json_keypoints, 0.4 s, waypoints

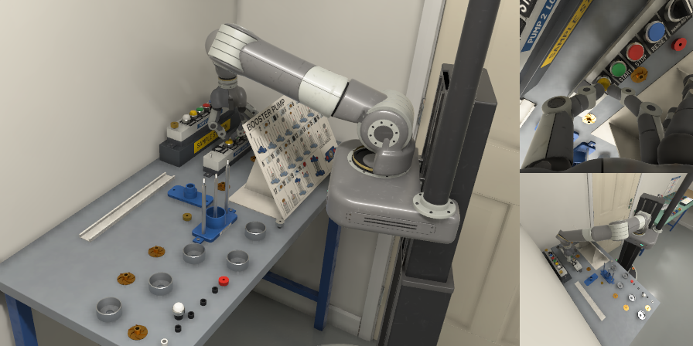R 511 -421 954, -6 -3 -100, -93 -36 7, 4, tips 0 -15 174, 30 120 161, 0 11 176, -30 121 161. Base. Camera 139 1292 1903, 13 -84 -53, -98 -19 6
{"arm": {"points": [518.8, -416.8, 1074.1, 522.0, -416.5, 953.5, 500.1, -424.9, 955.2], "thumb": [0.0, -15.4, 174.5], "index": [30.3, 120.1, 160.5], "middle": [0.0, 11.4, 176.3], "ring": [-30.3, 120.8, 160.6]}, "base": [0.0, 0.0, 0.000]}

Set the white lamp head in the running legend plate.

{"arm": {"points": [527.3, -398.0, 1099.8, 546.3, -390.7, 977.9, 491.7, -413.3, 982.5], "thumb": [0.0, -32.6, 175.5], "index": [30.3, 124.5, 156.6], "middle": [0.0, 30.0, 178.1], "ring": [-30.3, 124.5, 157.2]}, "base": [-0.1, 0.0, 0.000]}
